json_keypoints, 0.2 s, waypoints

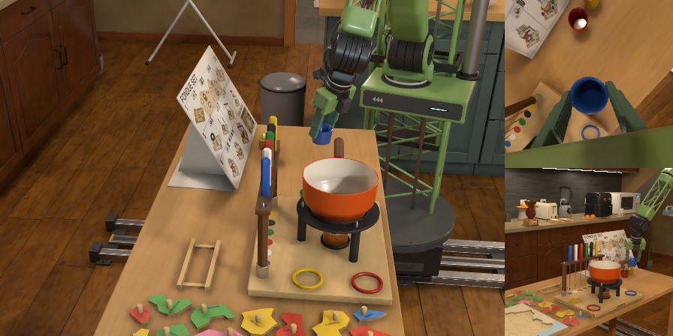R 750 -88 161, -11 -28 -96, -93 36 0, 56. Base. Camera 2196 350 885, -80 -35 -49, -40 92 0
{"arm": {"points": [762.8, -55.2, 275.2, 785.9, -102.1, 160.6, 714.5, -74.9, 160.6]}, "base": [0.0, 0.0, 0.000]}

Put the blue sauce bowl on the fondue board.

{"arm": {"points": [769.6, -0.1, 307.5, 789.8, -44.1, 192.8, 726.5, -23.1, 193.0]}, "base": [0.0, -0.1, 0.000]}
